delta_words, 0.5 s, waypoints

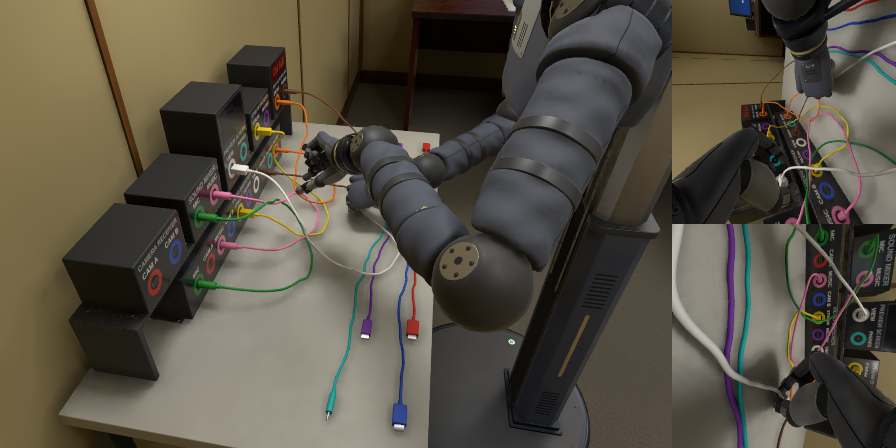R 51 657 910, -14 72 68, -97 3 -23, 0, tips 16 38 124, 17 55 125, 6 45 63, -10 43 56, -22 42 51. L -58 493 762, -74 66 14, -19 1 -98, 18, tips 15 -24 124, 16 -70 126, 6 -44 74, -10 -40 66, -21 -39 59. Base. Camera 673, 0 61 79, 100 0 0

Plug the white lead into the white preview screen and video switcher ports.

R left 5 up 18 near 1 tipaway 4 tipright 16t501509497i501491497m500500499r500500500l500500500 L right 0t500500500i500500500m500500500r500500500l500500500 B500500500
